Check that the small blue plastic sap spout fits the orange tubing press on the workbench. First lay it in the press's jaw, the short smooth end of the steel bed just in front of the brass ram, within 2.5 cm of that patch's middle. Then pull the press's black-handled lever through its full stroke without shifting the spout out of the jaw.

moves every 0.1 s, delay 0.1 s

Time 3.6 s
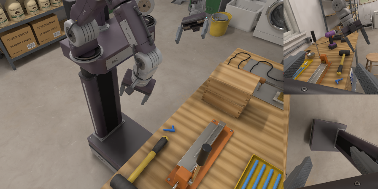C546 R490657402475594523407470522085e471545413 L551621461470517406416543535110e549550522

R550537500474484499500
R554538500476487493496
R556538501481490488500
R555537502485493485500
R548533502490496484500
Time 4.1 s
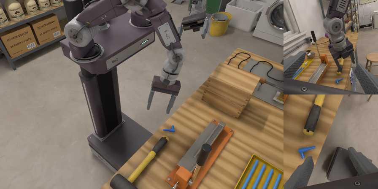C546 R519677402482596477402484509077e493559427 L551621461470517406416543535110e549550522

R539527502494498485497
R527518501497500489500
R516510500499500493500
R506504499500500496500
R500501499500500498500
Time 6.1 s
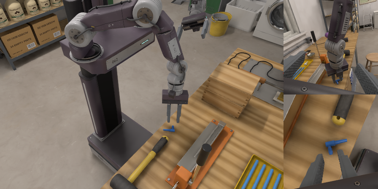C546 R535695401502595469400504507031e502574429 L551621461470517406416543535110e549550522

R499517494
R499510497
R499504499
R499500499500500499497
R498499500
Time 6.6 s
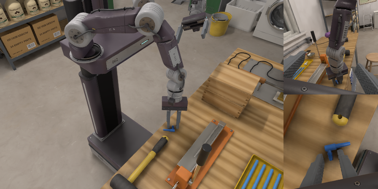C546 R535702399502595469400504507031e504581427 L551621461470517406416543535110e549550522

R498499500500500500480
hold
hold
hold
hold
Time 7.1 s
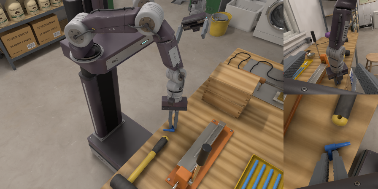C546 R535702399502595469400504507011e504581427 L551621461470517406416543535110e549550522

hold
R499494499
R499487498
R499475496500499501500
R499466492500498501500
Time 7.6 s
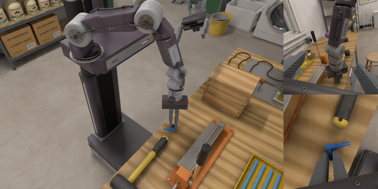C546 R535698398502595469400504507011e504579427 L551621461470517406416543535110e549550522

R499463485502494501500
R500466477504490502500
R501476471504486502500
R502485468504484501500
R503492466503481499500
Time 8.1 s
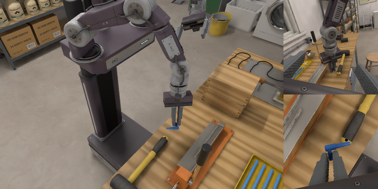C546 R536682387505597475400502490011e496567421 L551621461470517406416543535110e549550522

R503497466502479499500
R503500466501478498500
R503501465499478498500
R503502465498478497500
R503503467497478497500
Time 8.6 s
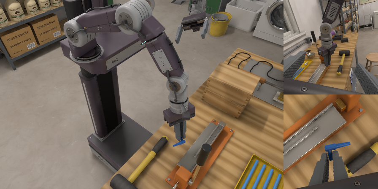C546 R538682369515597481411505454011e491569408 L551621461470517406416543535110e549550522

R503503471496480498500
R502503477495483498500
R501503485496488498500
R500502490498493499500
R499500496499497500500
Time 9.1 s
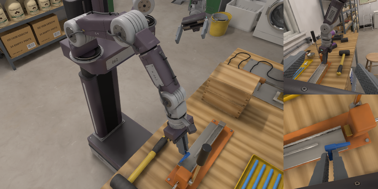C546 R540684356525595481428505430011e488575400 L551621461470517406416543535110e549550522

R499499499
hold
hold
hold
hold
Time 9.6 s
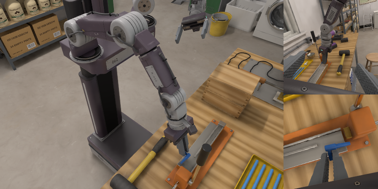C546 R540684356525595481429504429011e488576400 L551621461470517406416543535110e549550522

R499499501
hold
R499499501
hold
hold
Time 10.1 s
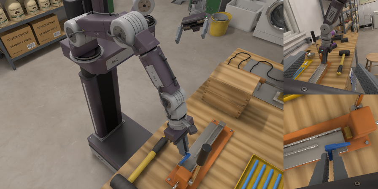C546 R540684356525595481429504429011e488576400 L551621461470517406416543535110e549550522

R499503500
R499508500
R499513500500499500500
R499516501
R499514501
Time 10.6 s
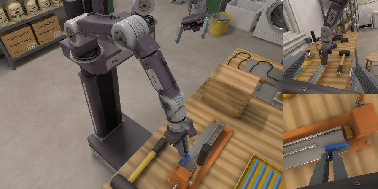C546 R541688356525595482430504429011e489578399 L551621461470517406416543535110e549550522

R499509500499500499512
R499504500
hold
hold
hold
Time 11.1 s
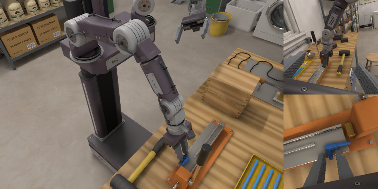C546 R541692356525595481430504429023e489581398 L551621461470517406416543535110e549550522

hold
R498494501
R496487502501500500504
R492476502501499500500
R490466500500497500511
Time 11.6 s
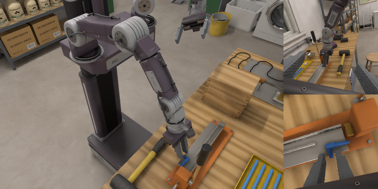C546 R540688357525595482430505429024e489579399 L551621461470517406416543535110e549550522

R488460492500493499500
R488458483501488498508
R490461475501485495500
R492465471501483492507
R492467470499481490500
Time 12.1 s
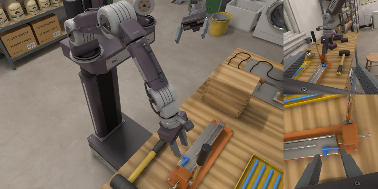C546 R535668349533593488445509417049e480567397 L551621461470517406416543535110e549550522

R493466470496480487507
R496464470493480484500
R500463470491479482505
R510462471489481483500
R520464474489484484500
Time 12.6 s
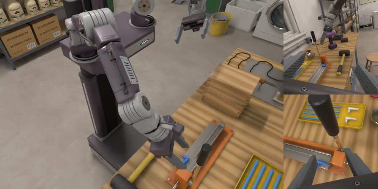C546 R534649332560580496481509402061e467567388 L551621461470517406417543535110e549550522

R528472483492489489500
R531481492495495495500
R526488498498499498500
R517493500
R507496501
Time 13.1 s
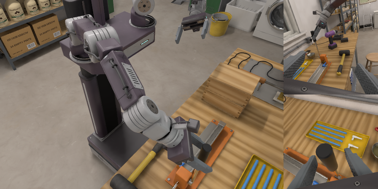C546 R547638326570571497495501400061e469579384 L551621461470517406416543535110e549550522

hold
hold
hold
hold
R500499501500500500460
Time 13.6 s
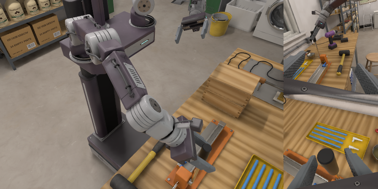C546 R548638326570571497495501400061e470580384 L551621461470517406417543535110e549550522

R499499501499500500460
R499499501499500500460
R499499501500500500460
R499499501500500500471
hold
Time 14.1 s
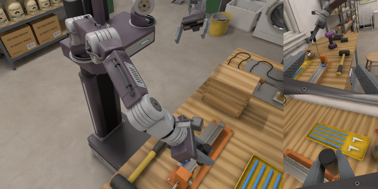C546 R549638326570571497495500400026e470580384 L551621461470517406416543535110e549550522

hold
hold
R501500501498501501500
R504500505496501503500
R510502511492500506500
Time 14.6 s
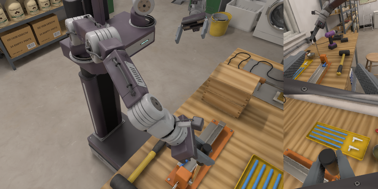C546 R549638327569572496495499400026e470579384 L551621461470517406417543535110e549550522

R515504518488500509500
R519507522486500512500
R520509523485499513500
R520512523485499513500
R519514522485499513500
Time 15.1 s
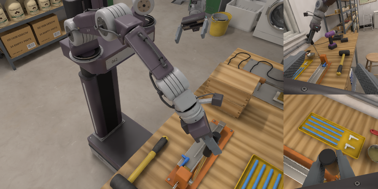C546 R557641336554581478496476403026e478568395 L551621461470517406416543535110e549550522

R518517522485499513500
R518519521485499513500
R517521520485499513500
R516523519485499513500
R514524517485499513500
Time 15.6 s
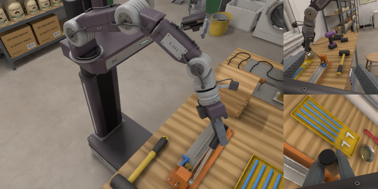C546 R567649347535582455506450413026e491570408 L551621461470517406417543535110e549550522

R513524514486499512500
R510522512488499510500
R508519509490499509500
R506516506492500507500
R504512504494500505500
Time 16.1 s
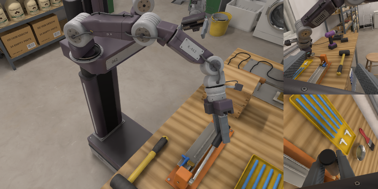C546 R572660354519575437517434426026e502585418 L551621461470517406417543535110e549550522

R503510503495499504500
R502508502496499503500
R501505501
hold
hold
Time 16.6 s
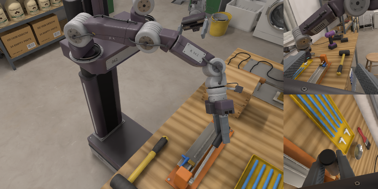C546 R573663355516572433520431430026e505595421 L551621461470517406417543535110e549550522

R498496498503499498500
R496489495506499494500
R492482490511500491500
R489477487513500489500
R486476485514501488500
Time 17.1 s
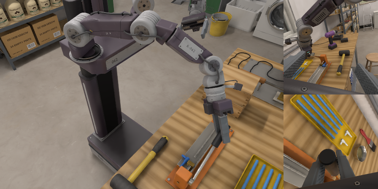C546 R571657353524578442515438423026e502583417 L551621461470517406417543535110e549550522

R485477483514501488500
R484479482515501488500
R482480480515501488500
R481483479515501487500
R481485478514501487500
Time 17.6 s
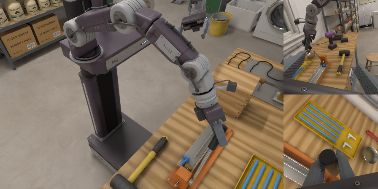C546 R563645344543583466503461408026e488567406 L551621461470517406417543535110e549550522

R480488478514501488500
R480490477514501488500
R480492477514501488500
R481494478513501488500
R484497482510501490500
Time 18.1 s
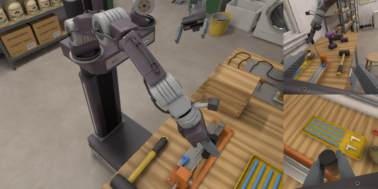C546 R554638332562578488496487401026e476569392 L551621461470517406417543535110e549550522

R487499486508501492500
R491500490505501495500
R494501494503501496526
R497501497
hold
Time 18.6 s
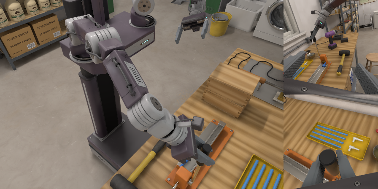C546 R548638326570571498496501400042e470580384 L551621461470517406417543535110e549550522

R499498499
hold
hold
R495498500501500500500
R490496501501500501503
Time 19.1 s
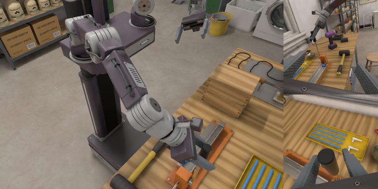C546 R548638326570571496495500400052e470579384 L551621461470517406417543535110e549550522

R481494502501500501500
R473491503501500501516
R466486504501500500500
R462482504500500500515
R465481503
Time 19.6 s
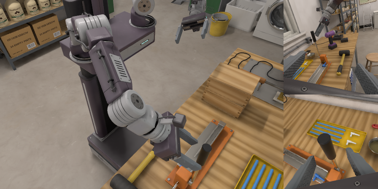C546 R536633326570572497494502400080e464570385 L551621461470517406417543535110e549550522

R472483503499499499505
R481488502
R489492501
R495496501
R498498501
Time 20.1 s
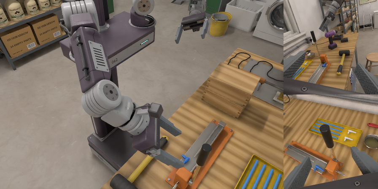C546 R525626327571571497495500400088e457561387 L551621461470517406417543535110e549550522

hold
hold
hold
hold
hold
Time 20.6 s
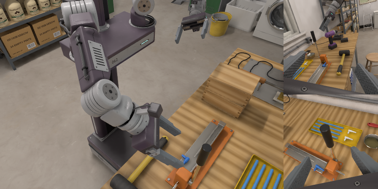C546 R525626327570571497495501400088e457561387 L551621461470517406417543535110e549550522

R500499502
hold
hold
hold
hold
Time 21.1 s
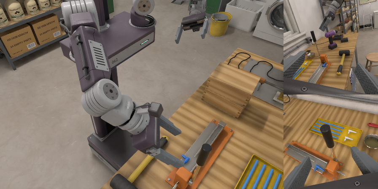C546 R525626327570571497495501400088e457561388 L551621461470517406417543535110e549550522

hold
hold
hold
hold
hold
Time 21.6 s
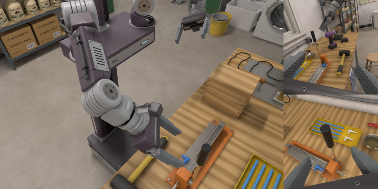C546 R525626327570571497495501400088e457561388 L551621461470517406417543535110e549550522

hold
hold
hold
hold
hold
